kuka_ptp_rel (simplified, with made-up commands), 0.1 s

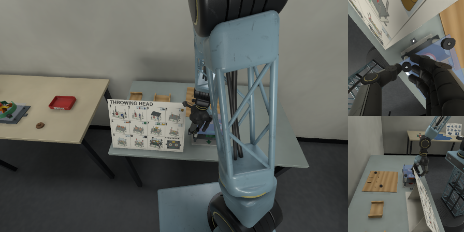R joints -26 23 -29 137 27 25 21, 494 8 973, 0 0 -100, 69 -72 0, 23, tips 0 -22 175, 30 18 177, 0 24 179, -30 18 177. Torso joints 569. Base. Camera 15 195 1713, 61 -8 -79, -12 -99 0

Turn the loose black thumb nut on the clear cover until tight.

PTP_REL {A1 -2.75, A2 0.69, A3 -3.03, A4 -0.05, A5 2.30, A6 0.71, A7 9.34}
GRIP(7.4)
SET_thumb({thumb_x 0.0, thumb_y 1.2, thumb_z -0.6})
SET_index({index_x 0.0, index_y -0.9, index_z -0.5})
SET_middle({middle_x 0.0, middle_y -1.1, middle_z -0.5})
